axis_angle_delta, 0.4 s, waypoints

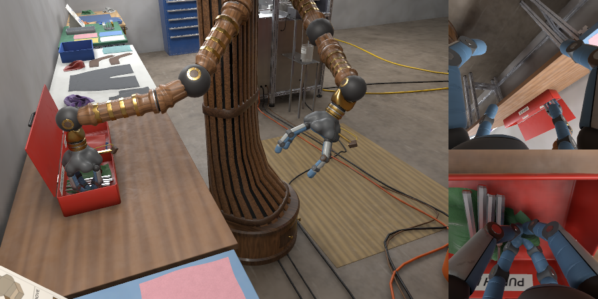R -246 -888 882, -1 1 -100, 4 -100 -1, 2, tips 0 -11 179, 11 -2 179, -3 11 178, -9 -1 178. L 406 -547 990, -44 -39 -81, 69 -72 -2, 160, tips 0 89 179, 90 0 179, 0 -90 179, -90 0 179. Base. Camera 643 -1505 1599, -41 76 -51, 89 46 -3

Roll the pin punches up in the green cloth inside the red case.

right position: 1.7 -1.6 0.1; rotation: -0.67 -0.74 0.00 14.7; gripper: 0.0; thumb: 0.0 2.4 -1.6; index: -3.2 0.3 -2.3; middle: 0.4 -3.1 -2.2; ring: 3.1 0.1 -2.3
left position: 0.0 0.0 0.0; gripper: 15.9; thumb: 0.0 0.0 0.0; index: 0.1 0.0 -0.1; middle: 0.0 0.1 0.0; ring: 0.0 0.0 -0.1
base: 0.0 0.0 0.0
